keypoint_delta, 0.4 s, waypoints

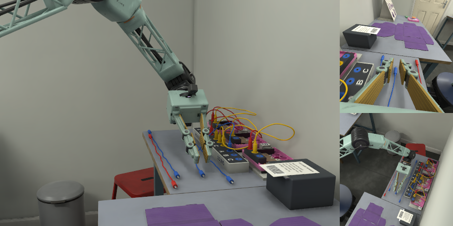R 87 325 951, 16 50 -85, -98 1 -18, 21. Base. Camera 385, 0 21 98, 100 0 0

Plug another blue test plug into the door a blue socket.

R498534500499501500499500500 B500500500
